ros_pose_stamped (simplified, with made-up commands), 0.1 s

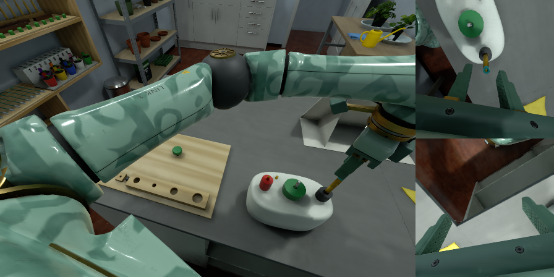R 305 -290 189, 0 0 -100, 0 100 0, 110. L 499 -82 264, 1 1 -100, 97 -25 1, 38. Base. Head 35 47. Camera 141 45 597, 56 39 -74, 57 -82 0
right_pose: {position: {x: 0.3052, y: -0.2902, z: 0.1885}, orientation: {x: 0.000, y: -1.000, z: 0.000, w: 0.001}}
right_gripper: {position: 0.1100}
left_pose: {position: {x: 0.4994, y: -0.0823, z: 0.2642}, orientation: {x: -0.790, y: -0.613, z: -0.005, w: 0.001}}
left_gripper: {position: 0.0383}
base: {forward: 0.0000, left: 0.0000, turn_left: 0.000}
head: {pan: 0.610, tilt: 0.826}

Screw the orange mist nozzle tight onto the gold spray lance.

right_pose: {position: {x: 0.3052, y: -0.2898, z: 0.1886}, orientation: {x: 0.000, y: -1.000, z: 0.000, w: 0.000}}
left_pose: {position: {x: 0.4894, y: -0.0373, z: 0.2618}, orientation: {x: -0.744, y: -0.668, z: -0.005, w: 0.002}}
